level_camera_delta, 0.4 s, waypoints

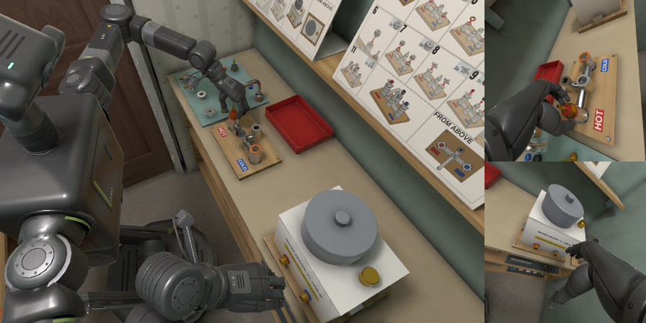R -4 597 114, 0 100 0, 99 0 17, 96, tips 15 -12 123, 21 106 124, 4 106 125, -13 107 122, -28 104 102. L -47 736 725, -1 100 0, -92 -1 40, 36, tips 15 -21 124, 24 -72 125, 7 -72 125, -10 -40 65, -22 -40 59. Base. Camera 834, -2 82 57, 100 2 0

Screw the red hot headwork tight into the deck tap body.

R500500500500500500500t500500500 L500499500500425500500t500501500i500500500m500500500r500500500l500500500 B500500500
